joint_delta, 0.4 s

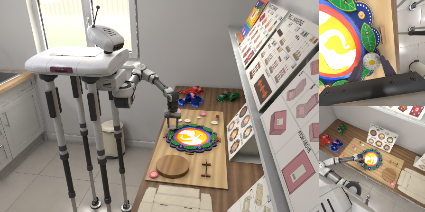R joints -93 103 99 137 -92 -74 46, 536 142 63, 0 0 -100, -100 -1 0, 48. Torso joints 647. Base. Camera 774 -1497 1005, -18 89 -43, 98 19 -2

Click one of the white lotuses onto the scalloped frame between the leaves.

R500500500500500500500490 B500500500
